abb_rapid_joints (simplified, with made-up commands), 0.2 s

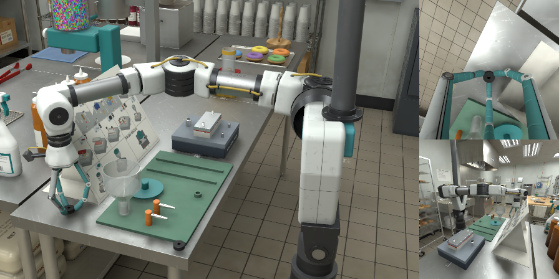R joints 98 7 -101 48 -80 85 -43, 677 30 16, 0 0 -100, -13 -99 0, 24, tips 0 -19 198, 15 10 199, -16 10 199. Torso joints 322. Base. Camera 101 1039 808, 16 -87 -46, -98 -20 2
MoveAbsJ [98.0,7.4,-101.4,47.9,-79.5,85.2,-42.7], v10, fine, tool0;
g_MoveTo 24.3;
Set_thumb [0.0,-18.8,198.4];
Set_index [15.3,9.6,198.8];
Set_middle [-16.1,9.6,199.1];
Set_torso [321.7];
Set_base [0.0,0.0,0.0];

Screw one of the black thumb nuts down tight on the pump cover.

g_MoveTo 9.5;
Set_thumb [0.0,-13.8,197.4];
Set_index [7.3,3.6,196.8];
Set_middle [-6.1,4.6,196.1];
Set_base [0.0,-0.1,0.0];
